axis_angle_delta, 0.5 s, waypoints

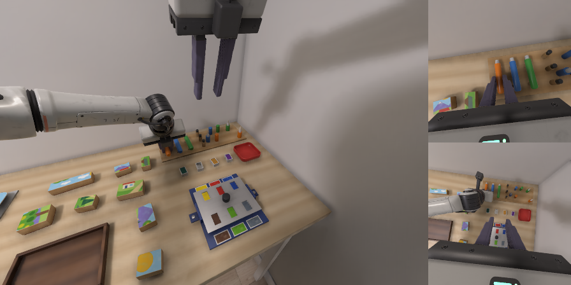R 487 -75 1151, 34 6 -94, 18 -98 0, 34. L 654 66 873, 49 9 -87, 19 -98 0, 18. Base. Head -12 38. Camera 154 -18 1271, 77 -16 -62, -21 -98 0

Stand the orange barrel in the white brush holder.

right position: 0.0 0.0 0.0
left position: -0.4 0.6 2.2; rotation: -0.01 -0.43 -0.90 3.0; gripper: 1.4
base: 0.0 0.0 0.0
